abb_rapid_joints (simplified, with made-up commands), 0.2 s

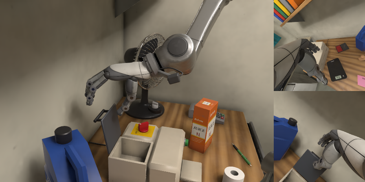R joints -48 134 9 110 9 -39 139, 637 -547 222, 36 -19 -91, 80 -43 41, 67, tips 12 11 134, 25 94 135, 6 94 135, -11 95 131. L joints 111 34 -74 77 -101 85 -113, 650 -64 396, 0 0 -100, -100 0 0, 104, tips 9 10 133, 25 -112 135, 6 -113 135, -11 -113 131. Torso joints 552. Camera 844 -12 507, -45 -80 -39, -88 48 2
T_ROB_R: MoveAbsJ [-47.8,134.0,8.8,110.4,8.7,-38.9,138.6], v10, fine, tool0;
T_ROB_R: g_MoveTo 67.0;
T_ROB_R: Set_thumb [12.1,11.2,133.8];
T_ROB_R: Set_index [24.7,94.4,135.3];
T_ROB_R: Set_middle [6.4,94.3,135.3];
T_ROB_R: Set_ring [-11.3,95.3,131.3];
T_ROB_L: MoveAbsJ [111.2,34.5,-73.9,76.6,-100.9,84.9,-113.5], v10, fine, tool0;
T_ROB_L: g_MoveTo 103.7;
T_ROB_L: Set_thumb [8.8,9.9,133.1];
T_ROB_L: Set_index [24.9,-112.5,134.8];
T_ROB_L: Set_middle [6.5,-112.6,135.3];
T_ROB_L: Set_ring [-11.4,-113.3,131.3];
Set_torso [552.1];

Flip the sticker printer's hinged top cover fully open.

T_ROB_R: MoveAbsJ [-39.1,131.3,4.6,120.0,11.9,-45.0,133.6], v300, fine, tool0;
T_ROB_R: g_MoveTo 70.2;
T_ROB_R: Set_thumb [11.5,8.4,133.8];
T_ROB_R: Set_index [24.7,93.6,135.2];
T_ROB_R: Set_middle [6.4,94.4,135.3];
T_ROB_R: Set_ring [-11.3,95.2,131.3];
T_ROB_L: MoveAbsJ [111.3,34.5,-73.9,76.5,-100.8,85.0,-113.6], v10, fine, tool0;
Set_torso [550.7];
